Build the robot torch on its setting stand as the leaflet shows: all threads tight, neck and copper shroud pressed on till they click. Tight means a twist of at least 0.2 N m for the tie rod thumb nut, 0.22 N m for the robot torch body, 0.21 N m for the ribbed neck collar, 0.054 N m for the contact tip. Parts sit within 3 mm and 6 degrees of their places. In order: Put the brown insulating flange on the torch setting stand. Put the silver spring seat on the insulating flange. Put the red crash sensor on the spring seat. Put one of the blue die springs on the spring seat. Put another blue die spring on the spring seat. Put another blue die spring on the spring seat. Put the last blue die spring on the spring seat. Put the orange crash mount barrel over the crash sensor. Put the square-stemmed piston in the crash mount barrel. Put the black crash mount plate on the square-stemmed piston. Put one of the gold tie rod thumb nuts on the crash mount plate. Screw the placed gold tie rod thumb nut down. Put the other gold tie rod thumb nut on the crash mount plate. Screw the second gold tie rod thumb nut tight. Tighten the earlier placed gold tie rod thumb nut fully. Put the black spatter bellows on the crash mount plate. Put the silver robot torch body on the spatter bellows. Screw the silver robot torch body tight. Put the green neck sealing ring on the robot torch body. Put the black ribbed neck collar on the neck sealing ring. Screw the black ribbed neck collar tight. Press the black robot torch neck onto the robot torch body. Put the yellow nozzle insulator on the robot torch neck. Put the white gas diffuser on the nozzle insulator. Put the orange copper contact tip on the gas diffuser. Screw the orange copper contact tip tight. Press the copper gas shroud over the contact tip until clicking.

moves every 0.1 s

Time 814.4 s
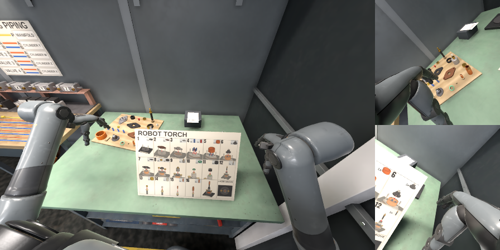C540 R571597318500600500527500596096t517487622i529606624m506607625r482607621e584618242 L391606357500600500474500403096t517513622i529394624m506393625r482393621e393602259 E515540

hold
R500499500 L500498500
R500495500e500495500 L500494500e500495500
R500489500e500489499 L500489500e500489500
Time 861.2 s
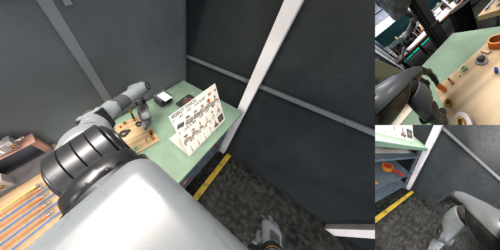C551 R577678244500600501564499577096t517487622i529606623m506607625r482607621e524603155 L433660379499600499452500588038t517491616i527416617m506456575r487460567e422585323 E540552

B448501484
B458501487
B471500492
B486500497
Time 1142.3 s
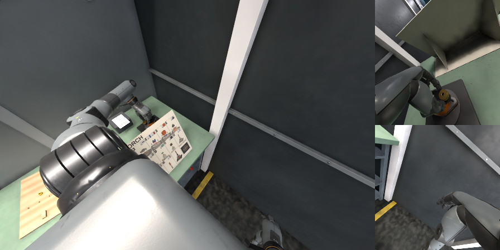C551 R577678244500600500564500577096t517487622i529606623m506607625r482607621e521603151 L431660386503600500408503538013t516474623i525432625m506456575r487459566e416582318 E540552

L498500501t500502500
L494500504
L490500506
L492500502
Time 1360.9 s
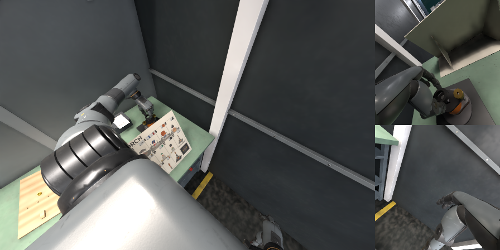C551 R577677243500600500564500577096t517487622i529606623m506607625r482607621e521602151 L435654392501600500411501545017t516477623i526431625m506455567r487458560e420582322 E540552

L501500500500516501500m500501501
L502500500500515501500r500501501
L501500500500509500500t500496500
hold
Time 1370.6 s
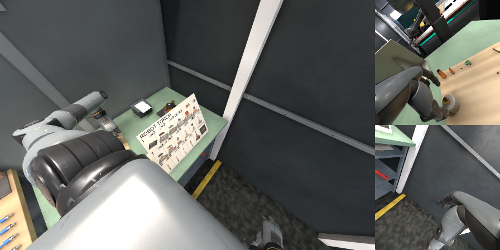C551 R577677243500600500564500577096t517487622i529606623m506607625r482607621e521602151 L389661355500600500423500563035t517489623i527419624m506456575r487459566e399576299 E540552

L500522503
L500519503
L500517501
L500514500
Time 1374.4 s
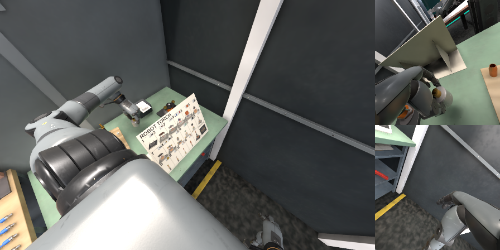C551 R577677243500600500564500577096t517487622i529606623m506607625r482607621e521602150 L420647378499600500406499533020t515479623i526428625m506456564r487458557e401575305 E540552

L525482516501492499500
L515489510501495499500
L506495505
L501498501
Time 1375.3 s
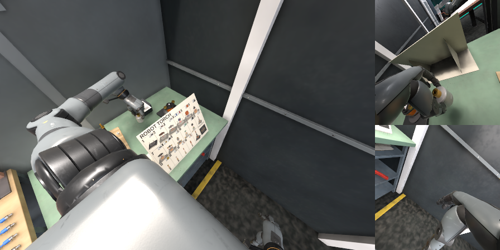C551 R577677243500600500564500577096t517487622i529606623m506607625r482607621e521602150 L426643381500600500404500527021t517479624i526428625m506455563r486457557e402574306 E540552

B518500500
B530500500
L504501504 B542500500
B551500499
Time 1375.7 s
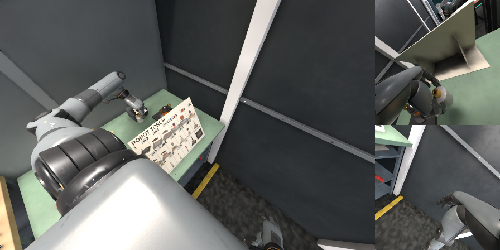C551 R577677243501600500564499577096t517487622i529606623m506607625r482607621e520602149 L426643382500600501404500527021t517479624i526428625m506455563r486457557e401574305 E540552

B558500499
B562500500
B563500500
B560500500
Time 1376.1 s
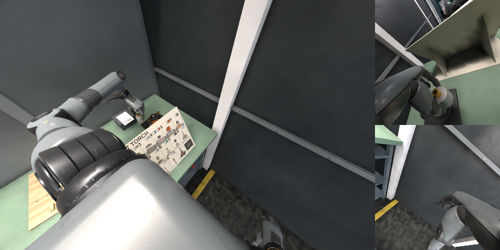C551 R577677243500600500564500577096t517487622i529606623m506607625r482607621e519602148 L426643381500600500404500527021t517479624i526428625m506455563r486457557e400574304 E540552

B556500500
B549500500
B540500500
B529500500
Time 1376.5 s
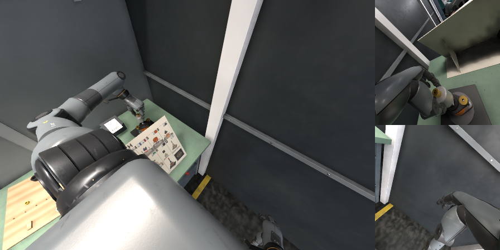C551 R577677242500600500564500577096t517487622i529606623m506607625r482607621e519602148 L426643381500600500404500527021t517479624i526428625m506455563r486457557e400574304 E540552

B516500500
hold
hold
hold
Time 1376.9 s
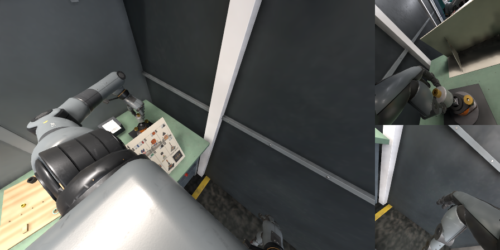C551 R577677243500600500564500577096t517487622i529606623m506607625r482607621e522602151 L426643381500600500404500527021t517479624i526428625m506455563r486457557e403574307 E540552

hold
hold
L499504499
L496507495
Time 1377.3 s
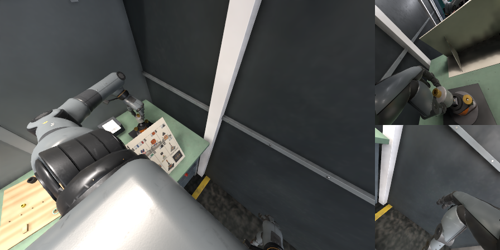C551 R577677243500600500564500577096t517487622i529606623m506607625r482607621e521602150 L425644380500600500404500527021t517479624i526428625m506455563r486457557e402574306 E540552

L495508495500499500500
L498506497
L500503499
L501501500
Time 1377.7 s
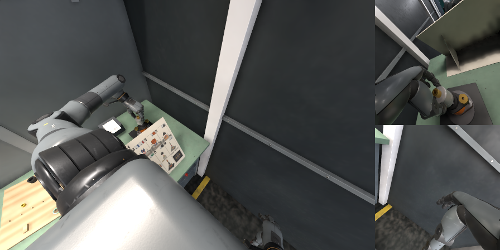C551 R577677243500600500564500577096t517487622i529606623m506607625r482607621e521602150 L424647380500600500404500526021t517479624i526428625m506455563r486457557e402576305 E540552

hold
hold
hold
hold
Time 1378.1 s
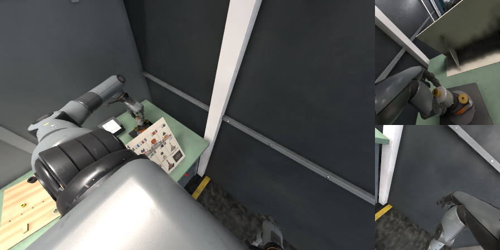C551 R577677243500600500564500577096t517487622i529606623m506607625r482607621e521602150 L425647380500600500404500526021t517479624i526428625m506455563r486457557e402576305 E540552

hold
L500500500
L499502499
L499502499
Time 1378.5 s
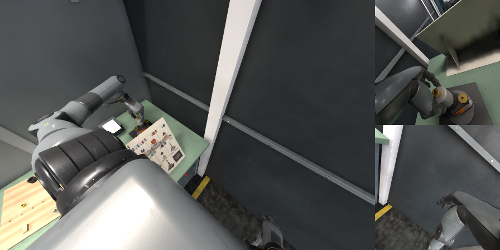C551 R577677243500600500564500577096t517487622i529606623m506607625r482607621e521602150 L424648380500600500404500526021t517479624i526428625m506455563r486457557e402576305 E540552

L500502499
hold
L501501500
L501501500
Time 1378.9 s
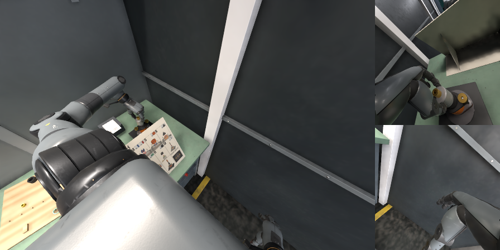C551 R577677243500600500564500577096t517487622i529606623m506607625r482607621e521602150 L424649380500600500404500526021t517479624i526428625m506455563r486457557e402577305 E540552

hold
L501500500
L501501500
hold
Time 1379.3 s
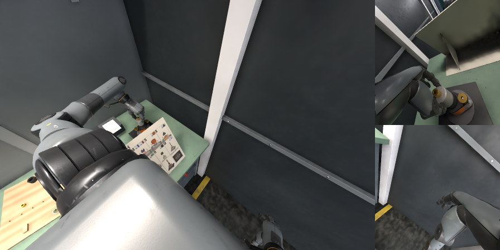C551 R577677243500600500564500577096t517487622i529606623m506607625r482607621e521602150 L425649380500600500404500526021t517479624i526428625m506455563r486457557e403577306 E540552

L501501500
hold
L500500499
L500500499
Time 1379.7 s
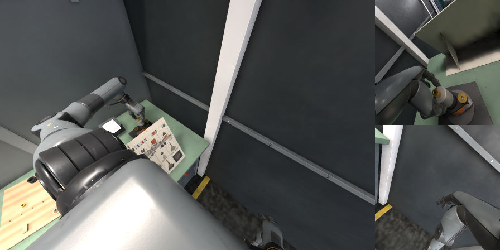C551 R577677243500600500564500577096t517487622i529606623m506607625r482607621e521602150 L425650380500600500404500526021t517479624i526428625m506455563r486457557e403577306 E540552

L500501500
L500501500
hold
L500500500
hold
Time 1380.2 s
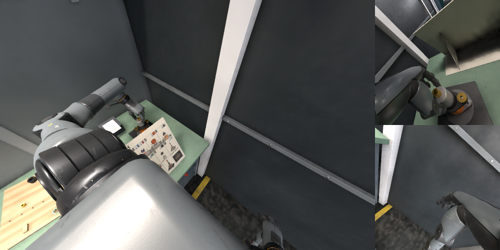C551 R577677243500600500564500577096t517487622i529606623m506607625r482607621e521602150 L425651380500600500404500526021t517479624i526428625m506455563r486457557e403578306 E540552

hold
Lt501490498i499510498
Lt500499500i500501500
Lt500501500i500499500
Lt500501500i500498500
Lt500502500i500498500
Lt500502500i500498500
Lt500504500i500497500
Li500498500m500501503r500501503
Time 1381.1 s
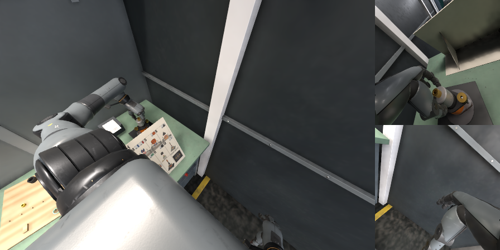C551 R577677243500600500564500577096t517487622i529606623m506607625r482607621e521602150 L425651380500600500404500526029t516484624i526423625m506455563r486457557e403578306 E540552

Lt500502500m500502507r500501505
Lm500501508r500501505
Lm500500506r500501505
Lt500499500m500499505r500501505
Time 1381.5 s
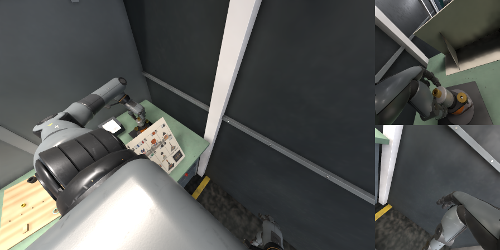C551 R577677243500600500564500577096t517487622i529606623m506607625r482607621e521602150 L425651380500600500404500526029t516485624i526423625m506456572r487459564e403578306 E540552

hold
Lm500500502
hold
L497499505
L493497515
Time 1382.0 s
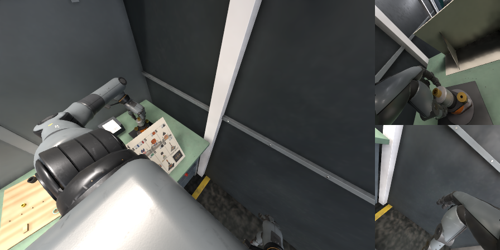C551 R577677243500600500564500577096t517487622i529606623m506607625r482607621e521602151 L424650381500600500404500526029t516484624i526423625m506456575r487459566e404578307 E540552

L493496513
L497498499i500503500
L497500488i499506500
L493500484i499506499
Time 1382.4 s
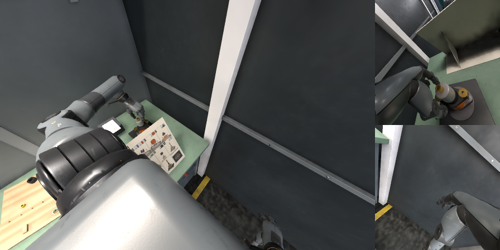C551 R577677243500600500564500577096t517487622i529606623m506607625r482607621e521602150 L422649381500600500404500526030t516484624i527419625m506456575r487459566e404577307 E540552

L488500486i499507499
L484500491
L497500492i499509499
L521500490i499510499e492496489
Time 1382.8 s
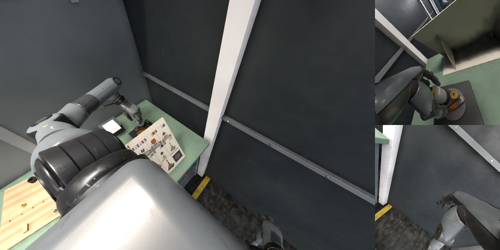C551 R577677243500600500564500577096t517487622i529606623m506607625r482607621e521602151 L419649377500600500404500526029t516484624i526421625m506456575r487459566e401577303 E540552

L529500494i499508499
L516500504i500499500
L507500511t500499500i500496501
L507500514
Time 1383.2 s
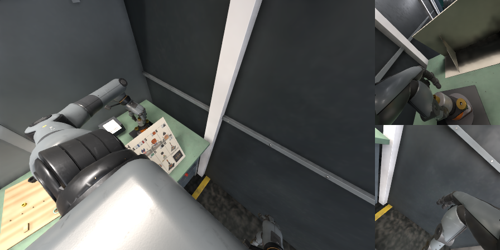C551 R577677243500600500564499577096t517487622i529606623m506607625r482607621e521602151 L427650378500600500403500526031t518488624i526426625m506456575r487459566e402577304 E540552

L512500513t498495499i500497500
L516500509t498493499i500499500
R501500499 L504499508t499491499
L480499510t501490499
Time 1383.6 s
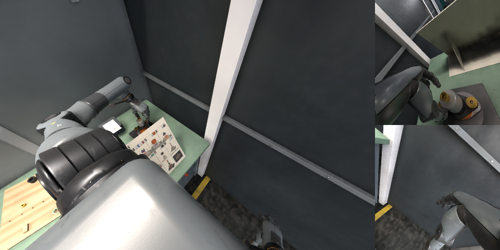C551 R577677243500600500564500577096t517487622i529606623m506607625r482607621e521602150 L430650382500600500404500527031t515487623i526423625m506456575r487459566e405578308 E540552

L471499506t501492500
L483500495t501500500
R499500501 L493501487t501503501
L492501484
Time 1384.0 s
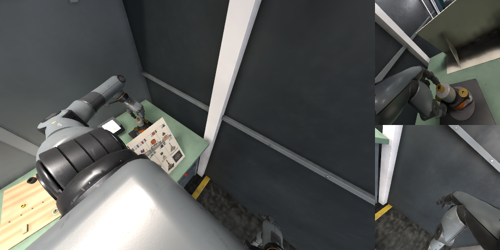C551 R577677243500600500564500577096t517487622i529606623m506607625r482607621e521602150 L422650382501600500404500526028t517482623i527419625m506456575r487459566e404577307 E540552

L488500486i500505500
L484500490t500501500i500507500
L496501492i499508499e494496493
L521501490i499510499e492496489
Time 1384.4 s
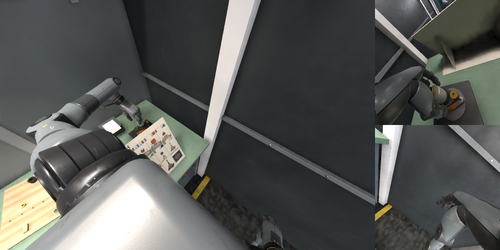C551 R577678243500600500564500577096t517487622i529606623m506607625r482607621e521602151 L419650377500600500404500526030t517484624i527420625m506456575r487459566e401576304 E540552

L530500494i499508499
L518499504i500501500
L507500512i500497501
L507500515
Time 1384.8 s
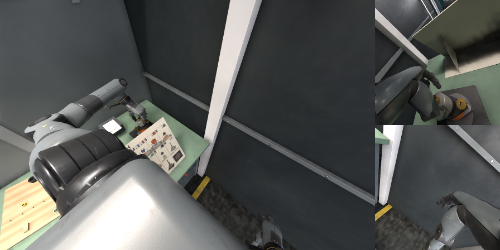C551 R577678243500600500564500577096t517487622i529606623m506607625r482607621e521602151 L427650378500600500403500526031t518488624i526426625m506456575r487459566e401577304 E540552

R500500500 L512500513t498495500i500497500
L516500509t497493500
L504500508t498491500
L480499510t500489499
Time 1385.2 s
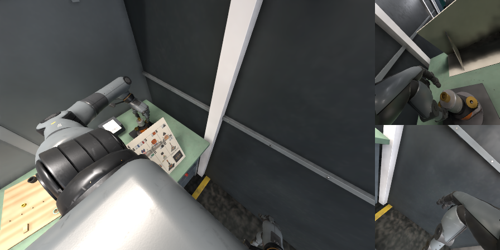C551 R577678243500600500564500577096t517487622i529606623m506607625r482607621e521602150 L430650382500600500404500527031t515487624i526423625m506456575r487459566e405578308 E540552

R501500500 L471499506t501492499
L483500495t501500500
L494500488t501503500
R499500500 L492500484t501504500i500504500
